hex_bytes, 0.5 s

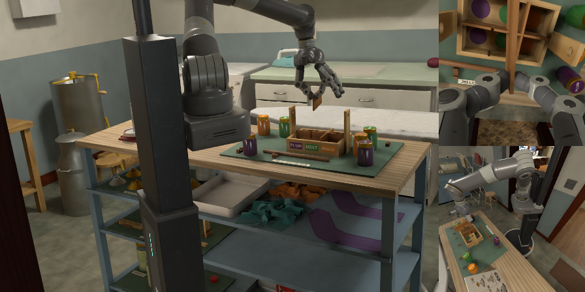R 322 408 1794, 12 99 -4, 91 -12 -41, 0, tips 0 -13 175, 30 95 177, 0 9 178, -30 95 177. Base. Camera 645, -2 31 95, 100 8 0

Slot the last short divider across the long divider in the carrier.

758635B6D7F57D09E4FFF800800800800800800800800800800800800800800800
